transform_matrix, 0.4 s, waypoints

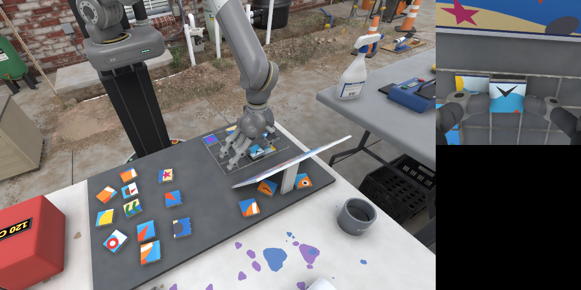R 640 275 40, 0 0 -100, -3 -100 0, 39, tips 0 -34 158, 30 119 162, 0 28 161, -30 115 164. Base. Camera 1075 -62 590, -66 30 -69, 48 87 -8
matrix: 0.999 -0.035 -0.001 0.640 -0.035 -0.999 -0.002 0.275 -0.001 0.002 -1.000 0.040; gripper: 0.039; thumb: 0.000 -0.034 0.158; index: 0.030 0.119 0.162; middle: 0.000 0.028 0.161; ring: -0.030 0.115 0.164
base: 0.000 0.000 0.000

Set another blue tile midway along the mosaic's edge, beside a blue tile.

matrix: 1.000 -0.030 -0.001 0.640 -0.030 -1.000 0.003 0.274 -0.001 -0.003 -1.000 0.036; gripper: 0.024; thumb: 0.000 -0.032 0.157; middle: 0.000 0.025 0.160
